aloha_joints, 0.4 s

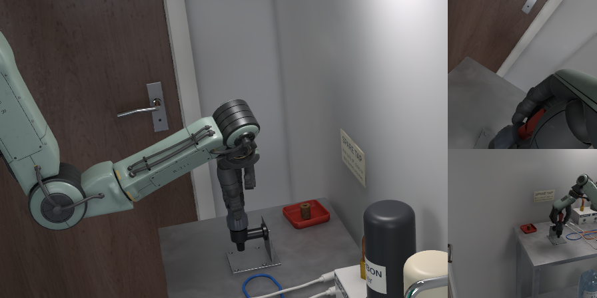R joints -7 7 102 37 -101 -73, 482 172 135, 0 0 -100, 1 100 0, 27, tips 19 33 149, 31 79 150, 8 79 149, -13 49 74. Torso joints 822. Camera 467 -1143 821, 1 92 -39, 99 -6 -12
[-0.116, 0.128, 1.780, 0.652, -1.769, -1.267, 0.23, 0.019, 0.033, 0.149, 0.031, 0.079, 0.150, 0.008, 0.079, 0.149, -0.013, 0.049, 0.074, 0.822]

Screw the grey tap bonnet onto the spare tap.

[-0.179, -0.057, 1.991, 0.425, -1.436, -0.688, 0.10, 0.022, 0.052, 0.143, 0.030, 0.068, 0.147, 0.008, 0.070, 0.146, -0.013, 0.050, 0.069, 0.822]
